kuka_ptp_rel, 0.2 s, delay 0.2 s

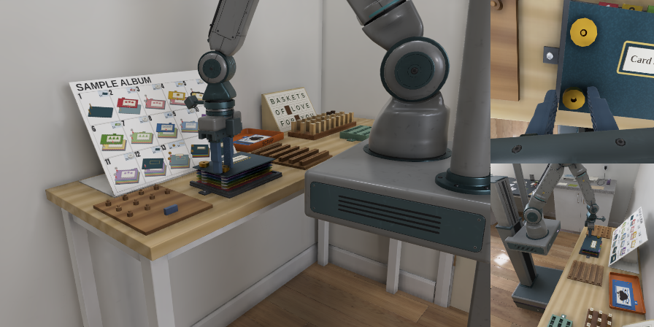R joints -19 29 3 127 -3 24 17, 429 142 68, 0 0 -100, 13 -99 0, 35. Torso joints 510. Base. Camera -169 797 338, 60 -74 -29, -78 -62 -4

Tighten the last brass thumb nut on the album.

PTP_REL {A1 5.15, A2 0.59, A3 6.08, A4 0.00, A5 -7.48, A6 0.84, A7 -18.37}
